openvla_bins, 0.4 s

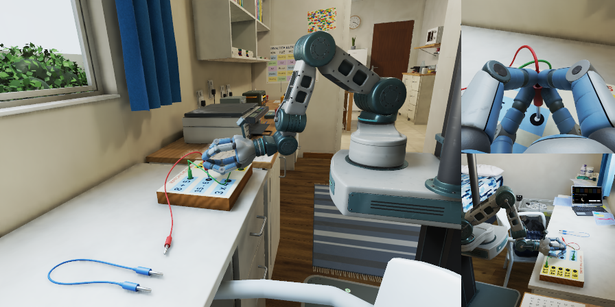R -77 18 871, -98 21 1, 11 45 89, 12, tips 0 -12 155, 11 0 154, 0 19 157, -19 0 157. Base. Camera 1140, -5 -95 -30

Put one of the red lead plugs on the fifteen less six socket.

128 131 128 128 128 128 0 128 128 128 128 128 128 128 128 128 128 128 128 128 128 128
